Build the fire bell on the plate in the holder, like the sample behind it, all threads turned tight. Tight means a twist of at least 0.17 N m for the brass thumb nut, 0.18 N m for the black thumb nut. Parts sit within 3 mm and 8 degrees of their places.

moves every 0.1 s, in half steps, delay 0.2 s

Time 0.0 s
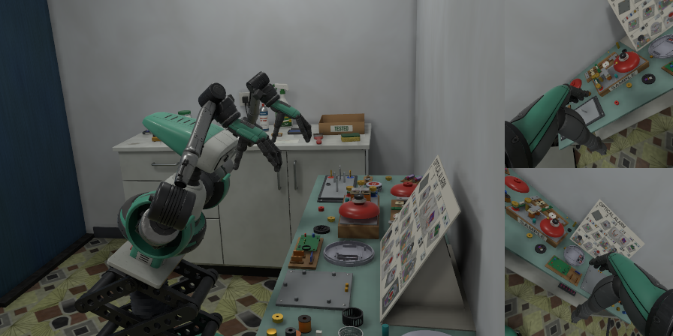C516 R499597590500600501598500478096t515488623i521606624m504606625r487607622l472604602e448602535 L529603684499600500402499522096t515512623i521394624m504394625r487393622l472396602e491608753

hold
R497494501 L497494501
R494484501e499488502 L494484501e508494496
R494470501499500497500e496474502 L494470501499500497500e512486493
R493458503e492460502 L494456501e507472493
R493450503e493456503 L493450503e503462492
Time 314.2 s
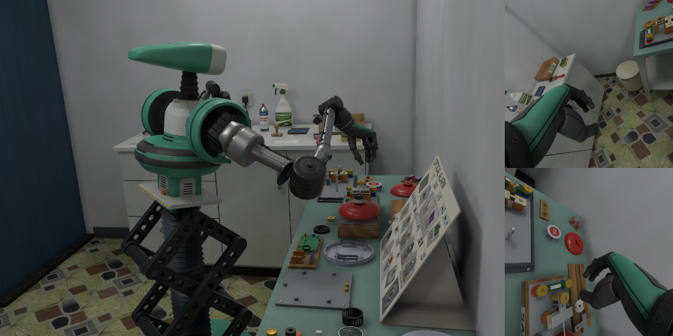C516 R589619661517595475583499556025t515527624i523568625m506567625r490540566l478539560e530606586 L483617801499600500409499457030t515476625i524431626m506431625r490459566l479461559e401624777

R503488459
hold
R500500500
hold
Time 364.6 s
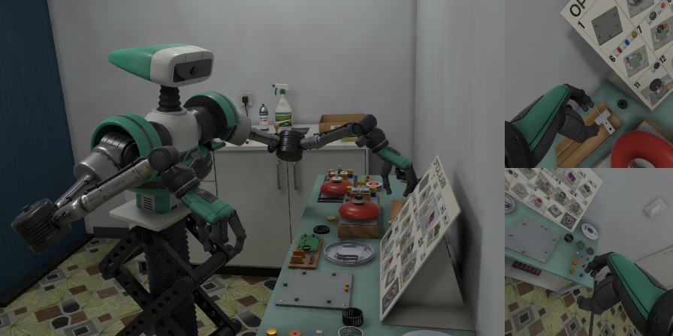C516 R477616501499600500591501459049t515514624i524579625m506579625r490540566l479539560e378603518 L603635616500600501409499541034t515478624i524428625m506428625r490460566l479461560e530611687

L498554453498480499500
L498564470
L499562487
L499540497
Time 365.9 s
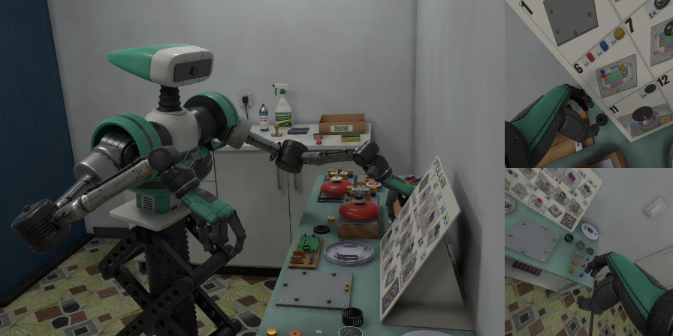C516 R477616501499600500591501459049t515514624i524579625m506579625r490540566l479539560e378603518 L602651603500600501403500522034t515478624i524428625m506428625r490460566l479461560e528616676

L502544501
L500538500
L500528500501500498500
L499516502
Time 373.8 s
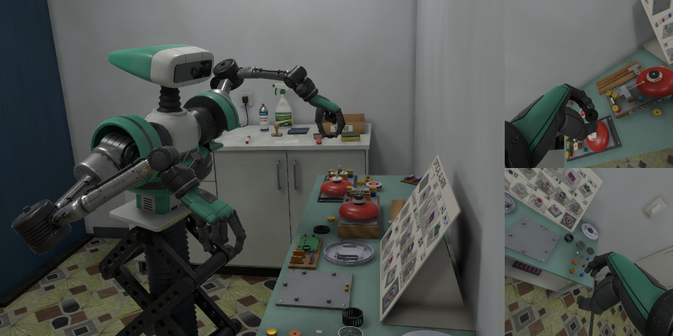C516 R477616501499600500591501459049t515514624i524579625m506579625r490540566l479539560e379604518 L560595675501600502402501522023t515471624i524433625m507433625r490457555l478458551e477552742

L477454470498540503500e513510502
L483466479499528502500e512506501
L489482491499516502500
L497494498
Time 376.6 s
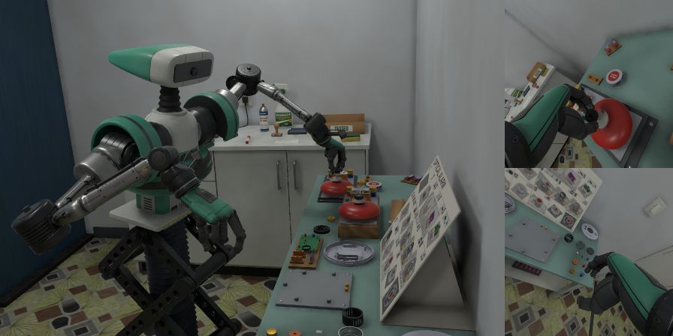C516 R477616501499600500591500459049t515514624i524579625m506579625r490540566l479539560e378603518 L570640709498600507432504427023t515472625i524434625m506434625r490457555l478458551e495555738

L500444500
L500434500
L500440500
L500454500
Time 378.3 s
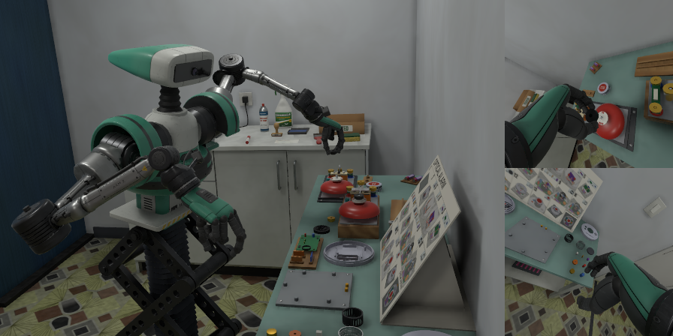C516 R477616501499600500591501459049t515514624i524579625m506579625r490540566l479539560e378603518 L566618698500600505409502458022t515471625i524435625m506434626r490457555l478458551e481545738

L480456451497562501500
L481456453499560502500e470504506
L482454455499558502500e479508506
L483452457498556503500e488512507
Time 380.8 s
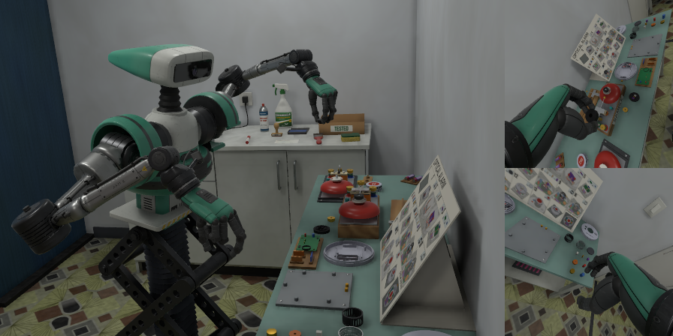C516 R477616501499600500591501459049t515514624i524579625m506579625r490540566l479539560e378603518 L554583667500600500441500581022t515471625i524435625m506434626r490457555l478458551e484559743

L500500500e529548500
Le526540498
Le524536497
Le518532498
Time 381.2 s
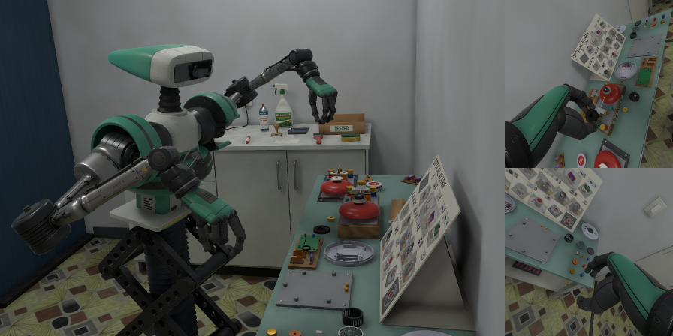C516 R477616501499600500591501459049t515514624i524579625m506579625r490540566l479539560e378603518 L554583666500600500441500581022t515471625i524435625m506434626r490457555l478458551e490569744

Le521528494
Li498506498m500507497
hold
hold
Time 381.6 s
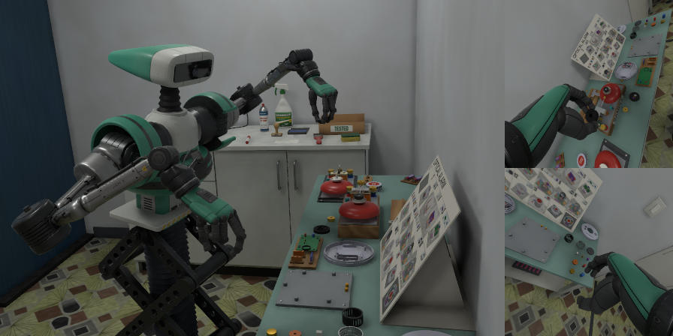C516 R477616501499600500591500459049t515514624i524579625m506579625r490540566l479539560e378603518 L554583666500600500441500581022t515472625i524435625m506434625r490457555l478458551e493575743

hold
L527516506501482498500
L555534510501464498500
L579552514502452501500
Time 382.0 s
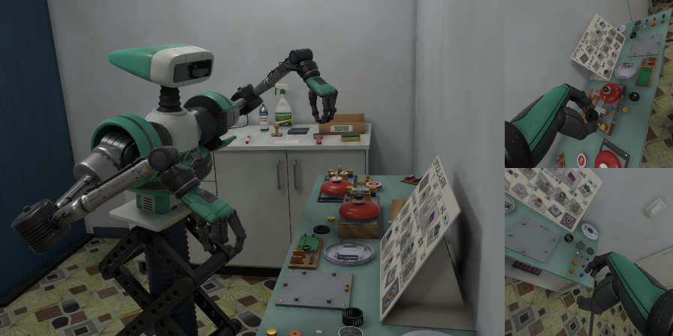C516 R477616501499600500591501459049t515514624i524579625m506579625r490540566l479539560e378603518 L554583666500600500441500580022t516472625i523435625m506435625r490457555l478458551e493575743

L590558517502444501500
L595564520501440498500
L593564523502438497500
L579566529502436497500
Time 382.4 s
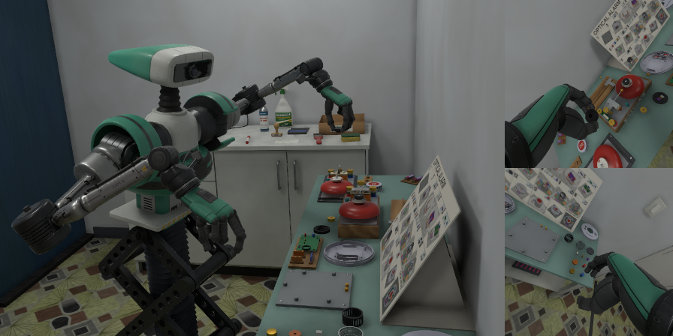C516 R477616501499600500591501459049t515514624i524579625m506579625r490540566l479539560e378603518 L570594670499600501416498555022t516472625i523435625m506435625r490457555l478458551e496575742

L564568538504432498500
L542570549504430498500
L522570558502430497500
L495570569502432497500t500488497i500505499m500505498
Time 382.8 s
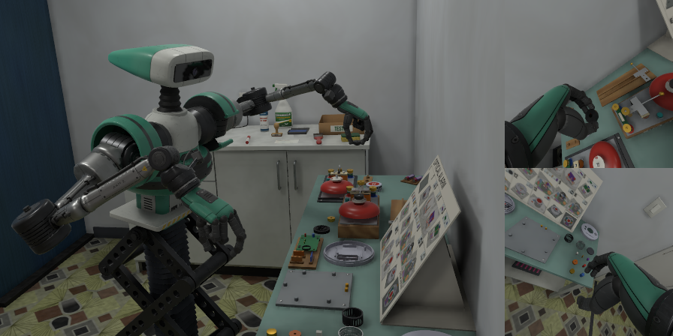C516 R477616501499600500591501459049t515514624i524579625m506579625r490540566l479539560e378603518 L585608677498600503401498513022t516472625i523435625m506435625r490457555l478458551e502576738

L475568574502434497500
L458564578504436498500e465492520
L450562579504438498500
L447560580504440498500
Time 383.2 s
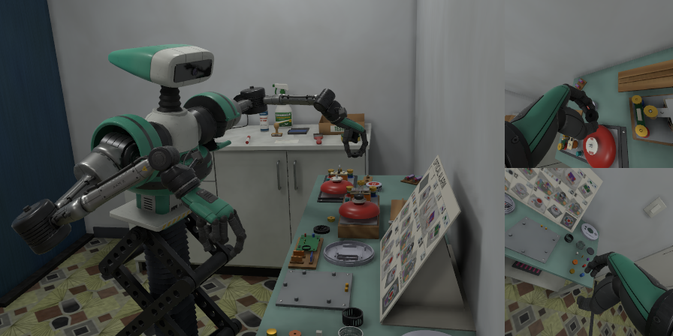C516 R477616501499600500591501459049t515514624i524579625m506579625r490540566l479539560e378603518 L582624693498600504408500461022t515472625i524435625m506434625r490457555l478458551e498575741

L447560576503444499500
L461556556501458498500
L478550533501474498500
L491532513
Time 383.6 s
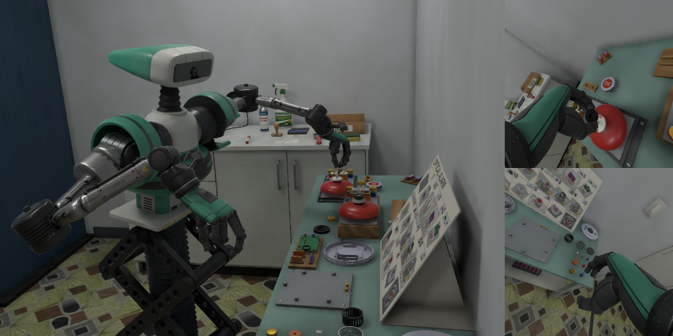C516 R477616501499600500591501459049t515514624i524579625m506579625r490540566l479539560e378603518 L571636708498600506429503430022t515471625i524435625m506434625r490457555l478458551e491573744

L498512503
hold
hold
hold
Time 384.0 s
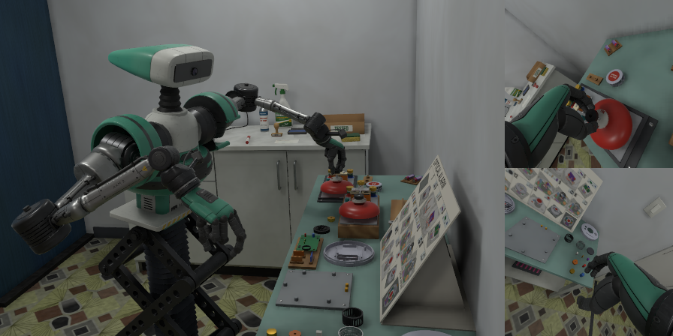C516 R477616501499600500591501459049t515514624i524579625m506579625r490540566l479539560e378603518 L570640709498600506432503427022t515472625i524435625m506434625r490457555l478458551e491573744

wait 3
L500480500
L500462500
L500442500
L498436499
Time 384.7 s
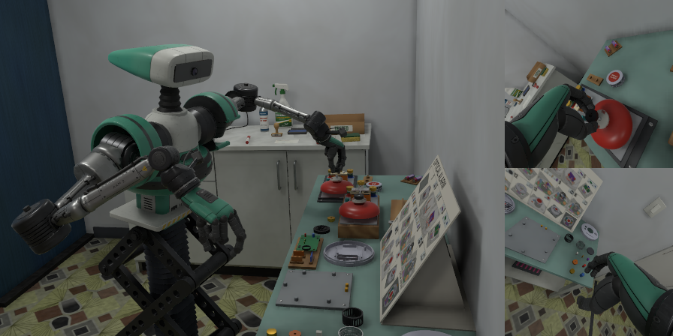C516 R477616501499600500591501459049t515514624i524579625m506579625r490540566l479539560e378603518 L570636709498600506432503427022t515472625i524435625m506434625r490457555l478458551e491572744

L500440500
L500454500
L500474500
hold
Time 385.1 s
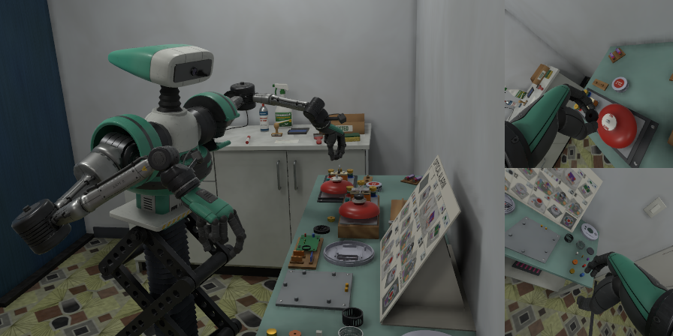C516 R477616501499600500591501459049t515514624i524579625m506579625r490540566l479539560e378603518 L570626709498600506432503427022t515472625i524435625m506434625r490457555l478458551e489572744

Lt502488497m500506498
hold
hold
hold
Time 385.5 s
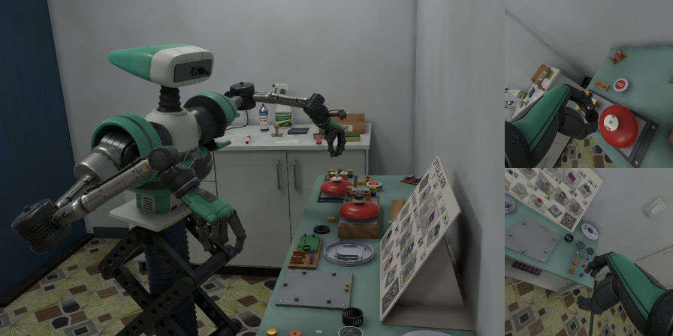C516 R477616501499600500591501459049t515514624i524579625m506579625r490540566l479539560e378603518 L570624709498600506432503427022t515472625i524435625m507434625r490457555l478458551e489571744

L501498498500502500500
L507494486500510500500
L518484459500524500500
L526474428497542501500
L531464403497560501500e534504484
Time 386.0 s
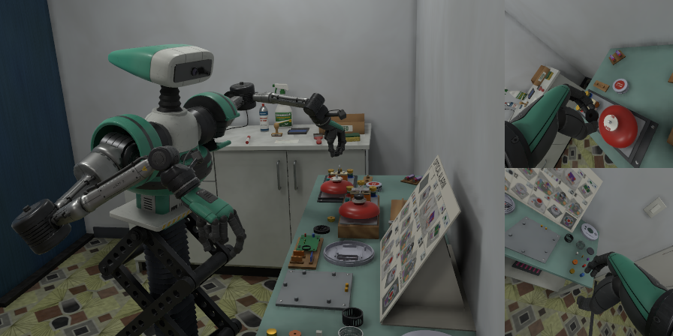C516 R477616501499600500591500459049t515514624i524579625m506579625r490540566l479539560e378603518 L571623707498600506429503430022t516472625i524435625m507434625r490457555l478458551e491572744

L529456385497572501500e538504482
L524452374497580501500e543510478
L518448372496584499500e543516476
L511448382496584499500e544522474
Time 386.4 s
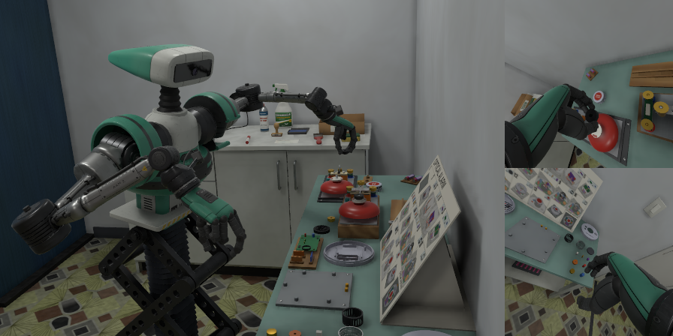C516 R477616501499600500591501459049t515514624i524579625m506579625r490540566l479539560e378603518 L578616686500600505406501466022t516472625i524435625m507434625r490457555l478458551e499574740

L507450396496578502500e546530471
Re500500500 L504452411496572502500e549544466
L502458429497562501500e547554462
L498470448497548501500e540556462
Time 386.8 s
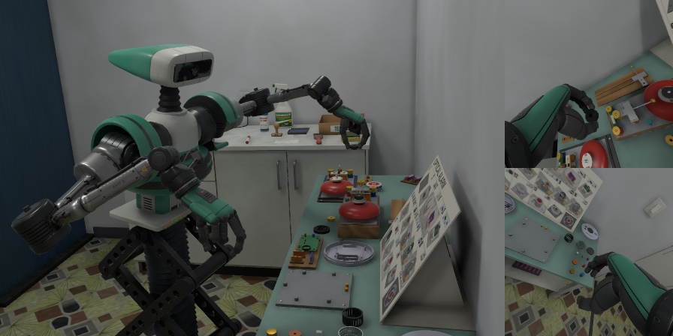C516 R477616501499600500591501459049t515514624i524579625m506579625r490540566l479539560e378603518 L580605663501600502402500522022t516472625i524435625m507434625r490457555l478458551e509580734

L500472464497536501500e533544464
L500480478499524502500e523530472
L499488487500516500500e515518481
hold
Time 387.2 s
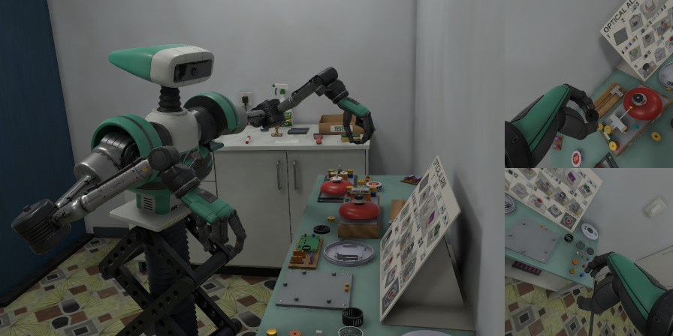C516 R477616501499600500591501459049t515514624i524579625m506579625r490540566l479539560e378603518 L581599653500600500414500551022t516472625i524435625m507434625r490457555l478458551e516590727

hold
hold
hold
Le504520491
Le510540478
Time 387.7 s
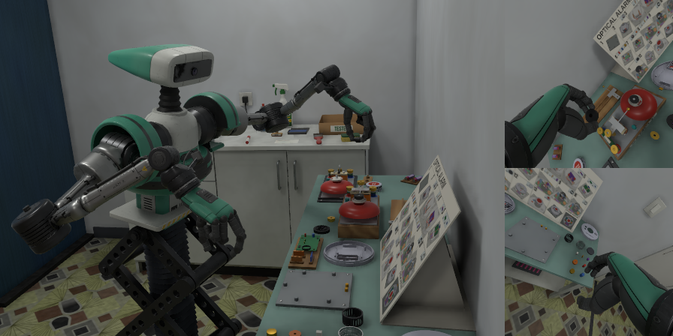C516 R477616501499600500591501459049t515514624i524579625m506579625r490540566l479539560e378603518 L580598652500600500417500556022t516472625i524435625m507434625r490457555l478458551e517591726

Le514550468
L502500501e515552462
Le515554455
L500500500500500500500e513546458
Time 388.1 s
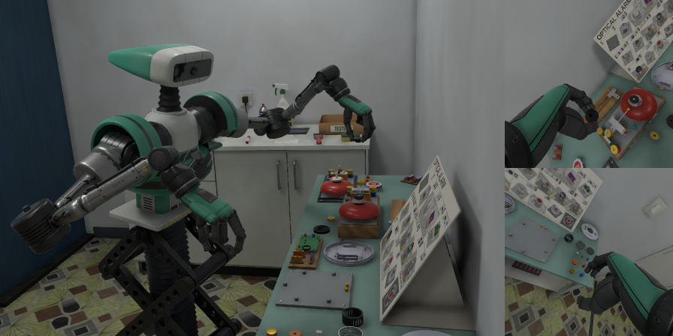C516 R477616501499600500591501459049t515514624i524579625m506579625r490540566l479539560e378603518 L580598652500600500417500556022t516472625i524435625m507434625r490457555l478458551e520599720

Le507526476
L499500502
hold
hold
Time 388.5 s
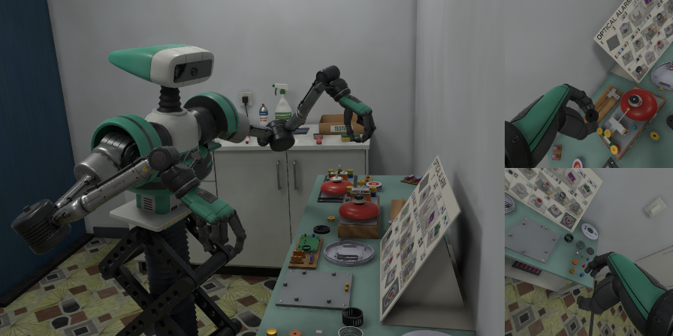C516 R477616501499600500591501459049t515514624i524579625m506579625r490540566l479539560e378603518 L580598652500600500417500556022t516472625i524435625m507434625r490457555l478458551e521606715

hold
L496516524500482500500
L492534552502462501500
L485552577502446501500
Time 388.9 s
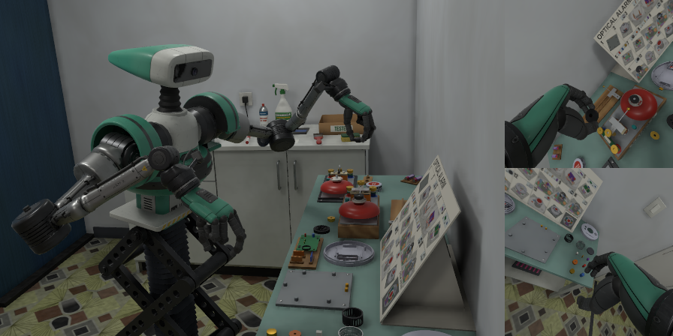C516 R477616501499600500591501459049t515514624i524579625m506579625r490540566l479539560e378603518 L580598652500600500417500555022t516472625i524435625m507434625r490457555l478458551e521606715

L486558587503438499500
L485562591503432499500
L485564591504432501500
L484564593504432501500
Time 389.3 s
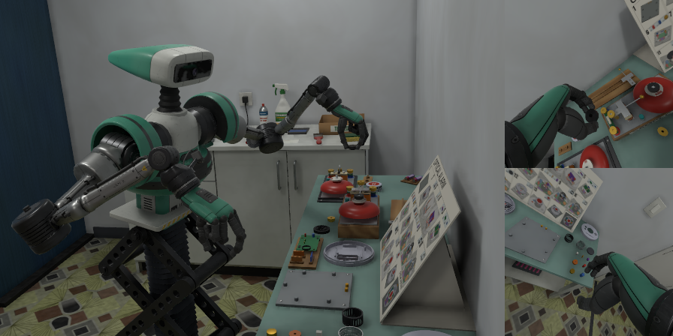C516 R477616501499600500591500459049t515514624i524579625m506579625r490540566l479539560e378603518 L577610670500600501401500513022t516472625i524435625m507434625r490457555l478458551e508611726

L484564593504432501500
L483564594504432501500
L484564593504432501500
L484564593506432499500
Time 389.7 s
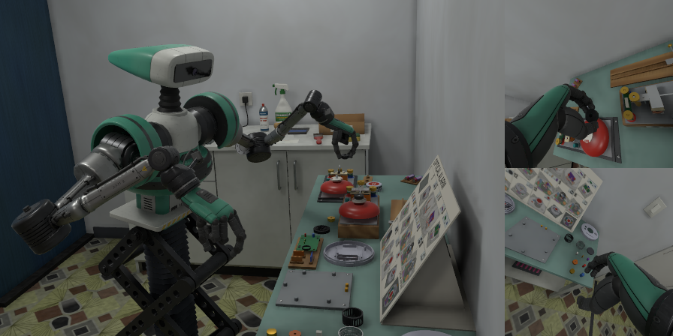C516 R477616501499600500591501459049t515514624i524579625m506579625r490540566l479539560e378603518 L574624689499600503406500467022t516472625i524435625m507434625r490457555l478458551e497620728

L486564589506436499500
L490560565503452499500
L493552539503472499500
L497534515502488501500
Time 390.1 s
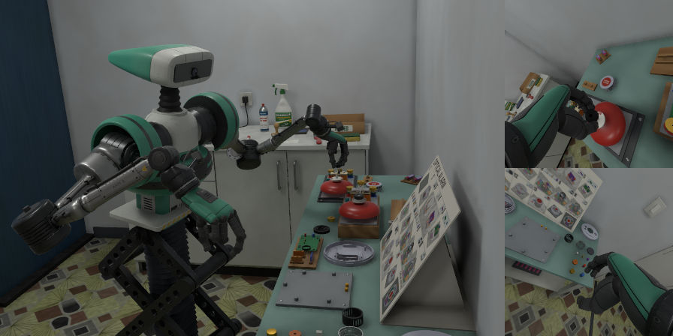C516 R477616501499600500591501459049t515514624i524579625m506579625r490540566l479539560e378603518 L571635705498600505426502433022t516472625i524435625m507434625r490457555l478458551e490625728

L499514504
hold
hold
L500506500502500497500
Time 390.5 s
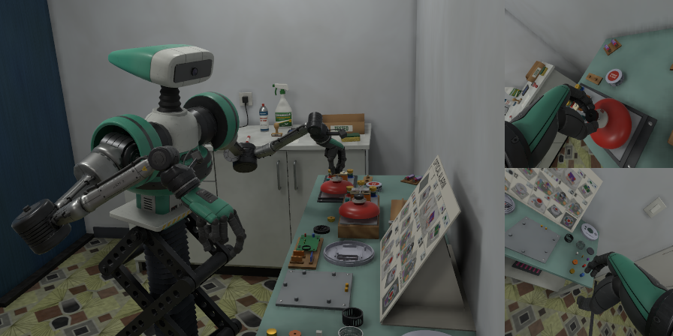C516 R477616501499600500591501459049t515514624i524579625m506579625r490540566l479539560e378603518 L570640708498600506431502427022t516472625i524435625m507434625r490457555l478458551e487627727

L502510501
L500512500502500497500
L500510500t501487496
L500510500
L500512500
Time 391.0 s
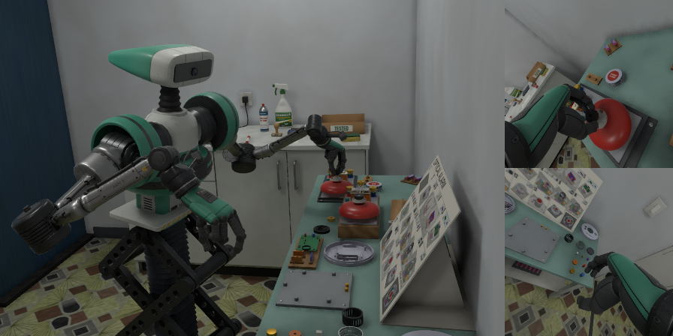C516 R477616501499600500591501459049t515514624i524579625m506579625r490540566l479539560e378603518 L571642708500600507432505427022t516471625i524435625m507434625r490457555l478458551e485628727

L500516500
L500518500499500502500
hold
hold
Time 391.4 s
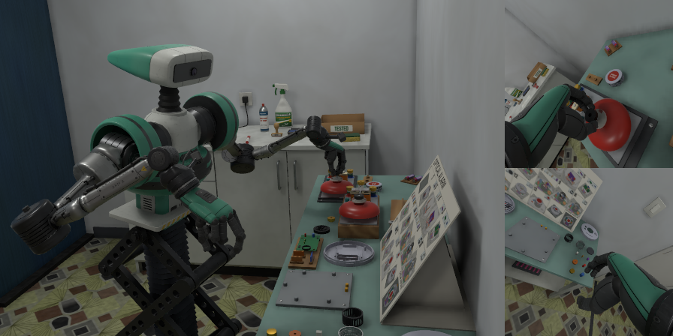C516 R477616501499600500591500459049t515514624i524579625m506579625r490540566l479539560e378603518 L571643708501600507432506427022t515471624i524434625m507434625r490457555l478458551e485628727

hold
L500506500
L500500500
L500492500
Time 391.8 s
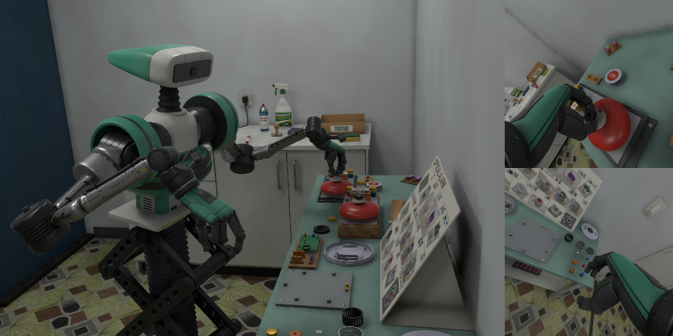C516 R477616501499600500591500459049t515514624i524579625m506579625r490540566l479539560e378603518 L571643708501600507432506427021t515470624i524434625m507433625r490457555l478458551e485628727

L500488500
L500488500
hold
hold
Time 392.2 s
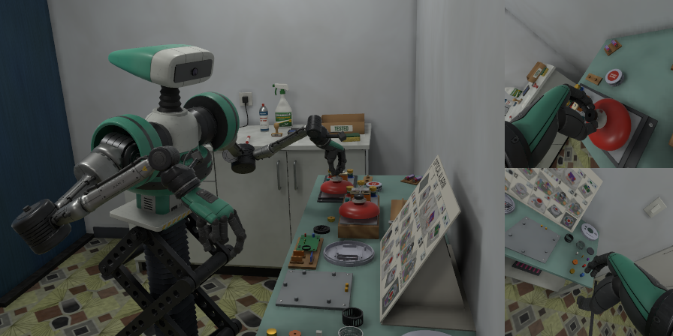C516 R477616501499600500591501459049t515514624i524579625m506579625r490540566l479539560e378603518 L571642708500600507432505427022t516470624i524434625m507433625r490457555l478458551e486628727

hold
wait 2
L502506501501500498500t501489497i498506498
L502512501502500497500
L500514500502500497500e489498505
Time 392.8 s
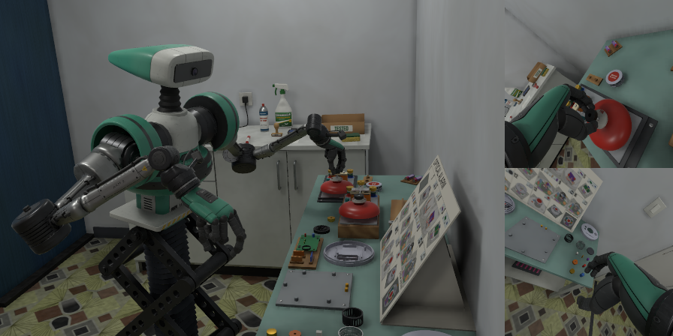C516 R477616501499600500591501459049t515514624i524579625m506579625r490540566l479539560e378603518 L571641708500600507432505427022t516470624i524434625m507433625r490457555l478458551e486628727

L500512500
L500514500
L500516500
L500520500
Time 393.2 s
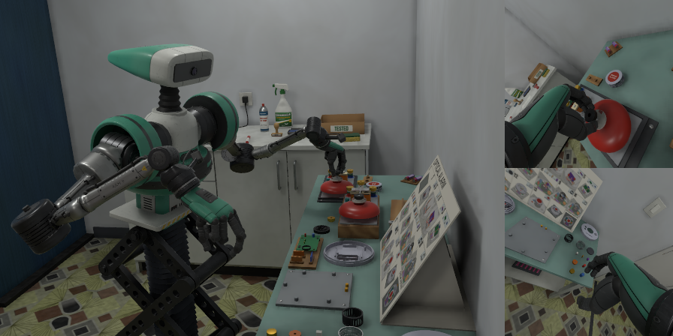C516 R477616501499600500591500459049t515514624i524579625m506579625r490540566l479539560e378603518 L571643708502600508432508427022t515470624i523434625m507434625r490457555l478458551e484628728

L500522500
L499520502
Lt500493499m500507497
Lt499496499i499505499
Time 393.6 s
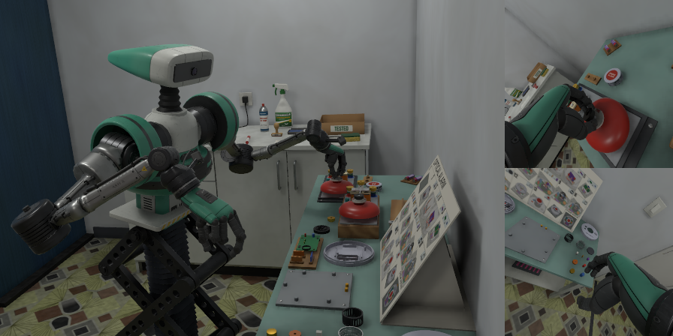C516 R477616501499600500591501459049t515514624i524579625m506579625r490540566l479539560e378603518 L571646708502600508432507427016t516466623i523436625m506435625r490457555l478458551e484628727

hold
hold
L498496499493548507500
L498490499486596510500t498495499i500506499m499507498
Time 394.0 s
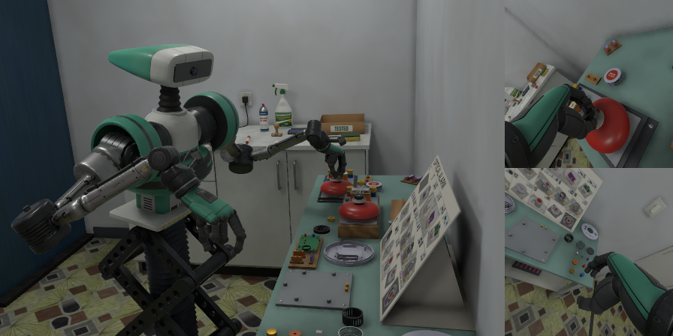C516 R477616501499600500591501459049t515514624i524579625m506579625r490540566l479539560e378603518 L571646709502600508432507427015t517465623i523436625m507436624r490457555l478458551e483628727

L496488499490622508500
L496490499496626502500
L496494499498626499500i499506498m500508497
L497496501498626499500i499507498
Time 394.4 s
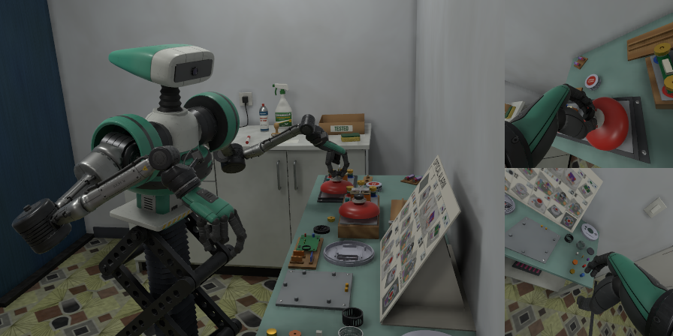C516 R477616501499600500591501459049t515514624i524579625m506579625r490540566l479539560e378603518 L571645708498600501400498493015t516465623i524436625m506435625r490457555l478458551e473627731

L499496502498626499500t501493498m500502500
L502498501498626499500
L503498502498626499500
L503498499498626499500t500497500i500502500m500501500
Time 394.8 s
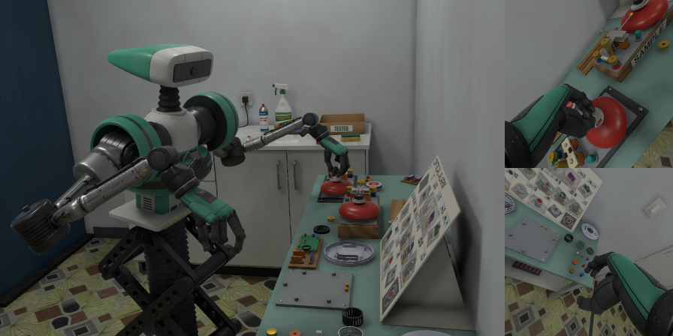C516 R477616501499600500591500459049t515514624i524579625m506579625r490540566l479539560e378603518 L570644708499600501430498571003t515460622i523441624m506442623r490457555l478458551e477620735

L503496499497626501500t500499500
L503496499497618501500i500501500m500500501
L502496501498578499500t500499499m500499500
L502498501498528499500t500499499i500499500
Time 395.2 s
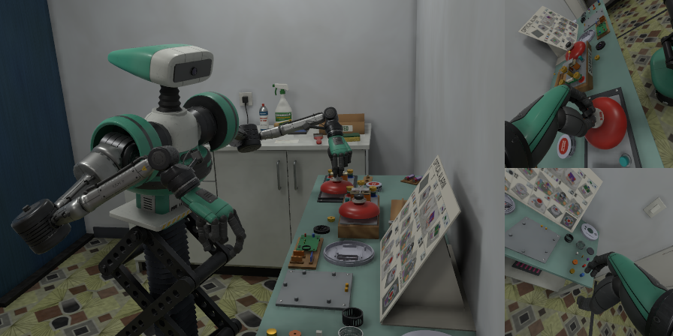C516 R477616501499600500591500459049t515514624i524579625m506579625r490540566l479539560e378603518 L571644709499600501508499600004t516461622i523442624m506442623r490457555l478458551e496607737

L498500499500462500500t500501500i500498500m500498500
L498500499500410500500t500502500i500497500m500497500
L496500502500380500500t500502500i500496500m500497500
L498498503500374500500t500508500i500493500m500494500r500501501l500501501
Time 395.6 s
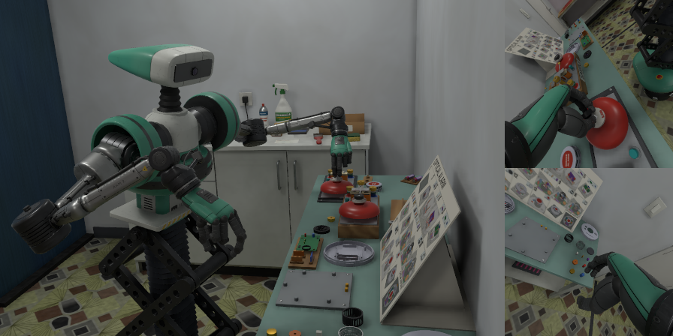C516 R477616501499600500591501459049t515514624i524579625m506579625r490540566l479539560e378603518 L571644708500600501493499600007t516462622i523440624m506440623r490457555l478458551e492610737

L499498502500374500500t499513502i500492501m500492502r500501502
L500498500500376500500t499512502m500492502r500502506l500501504
L499498497500376500500i500496501r500501504
L499498497501376498500t500504501r500502507l501501506
